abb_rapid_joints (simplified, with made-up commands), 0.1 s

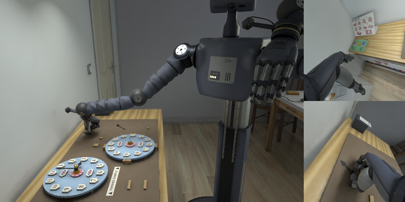R joints 39 27 43 38 -47 -89 107, 397 -689 26, 4 -7 -100, -87 -49 0, 11, tips 17 28 106, 18 66 108, 6 43 75, -10 40 67, -21 39 60. L joints 89 64 -55 122 76 -98 52, 475 268 456, 0 0 -100, -100 0 0, 96, tips 15 12 123, 21 -106 124, 4 -106 125, -12 -107 122, -28 -104 102. Torso joints 807. Base. Camera 1042 403 607, -71 -64 -30, -66 75 -2
T_ROB_R: MoveAbsJ [39.3,27.3,42.7,37.6,-46.7,-88.9,107.2], v10, fine, tool0;
T_ROB_R: g_MoveTo 11.2;
T_ROB_R: Set_thumb [17.2,28.3,106.2];
T_ROB_R: Set_index [17.6,65.8,108.0];
T_ROB_R: Set_middle [6.3,43.3,74.6];
T_ROB_R: Set_ring [-10.0,40.3,66.6];
T_ROB_R: Set_little [-21.4,39.1,60.1];
T_ROB_L: MoveAbsJ [88.7,63.6,-54.6,121.6,76.3,-98.4,51.9], v10, fine, tool0;
T_ROB_L: g_MoveTo 96.0;
T_ROB_L: Set_thumb [15.1,12.0,123.1];
T_ROB_L: Set_index [21.1,-105.7,124.2];
T_ROB_L: Set_middle [4.0,-106.2,125.3];
T_ROB_L: Set_ring [-12.5,-106.9,121.5];
T_ROB_L: Set_little [-28.1,-104.4,102.2];
Set_torso [807.0];
Set_base [0.0,0.0,0.0];

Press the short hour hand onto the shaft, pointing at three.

T_ROB_R: MoveAbsJ [39.4,27.6,42.7,35.0,-46.6,-87.2,108.7], v150, fine, tool0;
T_ROB_R: g_MoveTo 7.6;
T_ROB_R: Set_thumb [17.1,32.3,106.2];
T_ROB_R: Set_index [17.6,60.8,108.0];
T_ROB_R: Set_middle [6.3,43.5,75.0];
T_ROB_R: Set_ring [-10.1,40.4,66.8];
T_ROB_R: Set_little [-20.7,39.4,59.8];
T_ROB_L: MoveAbsJ [88.7,63.6,-54.6,121.7,76.3,-98.4,51.9], v10, fine, tool0;
Set_base [0.0,-0.1,0.0];
